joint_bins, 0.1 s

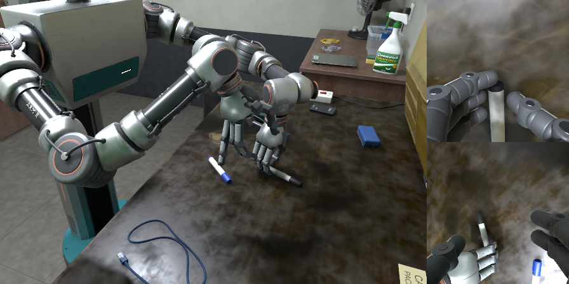R joints 64 14 -41 89 -134 99 -15, 653 -26 943, 42 25 -87, -37 -83 -42, 70, tips 0 -44 145, 23 42 147, 0 43 147, -23 103 129. L joints 71 23 -73 68 -109 93 114, 624 130 771, -3 0 -100, 32 95 0, 21, tips 0 19 144, 23 -9 145, 0 -20 147, -23 -18 147. Torso joints 593. Base. Camera 910 -650 1340, -45 73 -52, 85 53 1

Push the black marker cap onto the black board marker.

128 128 128 128 128 128 128 142 128 128 128 128 128 128 128 128 128 128 128 128 130 134 130 143 126 126 136 104 128 133 128 128 125 128 128 123 128 128 124 128 128 128 128 128
